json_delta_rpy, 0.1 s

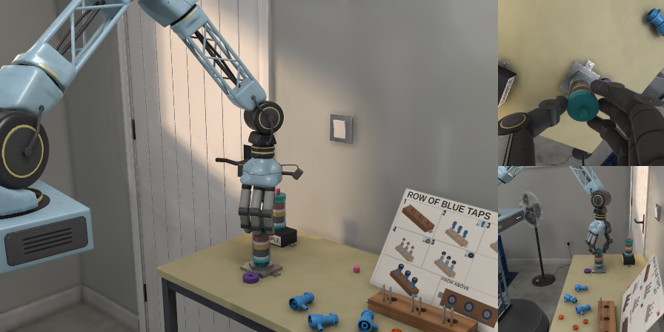R 695 44 856, -6 -3 -100, -82 -56 7, 43, tips 0 -31 175, 30 22 177, 0 35 179, -30 21 176. Camera -224 -1079 1387, 60 76 -25, 78 -62 -2

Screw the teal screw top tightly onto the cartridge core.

{"arm": {"position": {"x": -0.1, "y": -0.3, "z": -0.7}, "grip": 0.19}}
